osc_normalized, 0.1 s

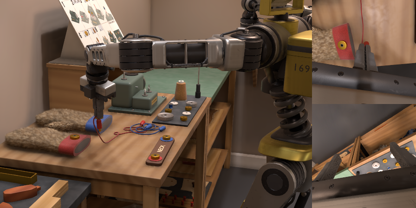R 301 -355 1042, 0 0 -100, 0 100 0, 110. L 506 285 938, 14 -20 -97, -99 6 -16, 1. Base. Camera -531 1481 1453, 54 -79 -29, -82 -57 2

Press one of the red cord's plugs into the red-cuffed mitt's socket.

[0.000, 0.000, 0.000, 0.000, 0.000, 0.000, -1.00, -0.051, -0.013, -0.063, -0.152, 0.026, 0.062, 1.00, 0.000, 0.000, 0.000]
